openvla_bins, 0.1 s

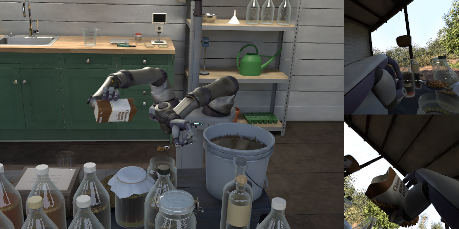R -235 -24 1580, 5 45 -89, 17 -88 -43, 78, tips 18 1 137, 27 97 139, 5 93 138, -16 96 134. L 47 124 1517, 5 85 -52, -68 41 61, 0, tips 18 -41 112, 24 -58 113, 5 -37 100, -11 -28 77. Camera 856, 3 -94 -35

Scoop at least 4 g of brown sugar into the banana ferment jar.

128 128 128 128 128 128 150 128 128 128 128 128 128 128 128 128 128 128 128 128 126 126 129 136 116 0 128 128 128 128 128 128 128 128 128 128 128 128
